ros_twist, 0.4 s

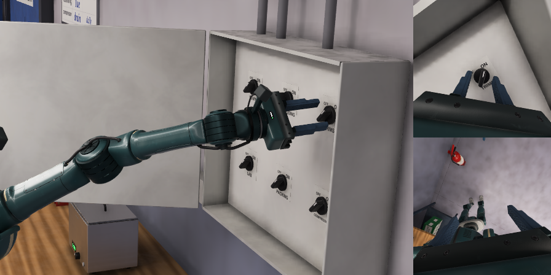R 386 -229 1501, 0 0 -100, 0 -100 0, 110. L 743 432 1572, 79 60 11, 49 -51 -71, 46. Camera 1022 -952 1858, -34 91 -24, 93 36 4

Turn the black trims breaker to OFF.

right_twist: {linear: {x: 0.000, y: 0.000, z: 0.000}, angular: {x: 0.00, y: 0.00, z: 0.00}}
right_gripper: {position: 0.110}
left_twist: {linear: {x: 0.007, y: 0.006, z: 0.001}, angular: {x: 0.01, y: 0.01, z: 0.01}}
left_gripper: {position: 0.046}
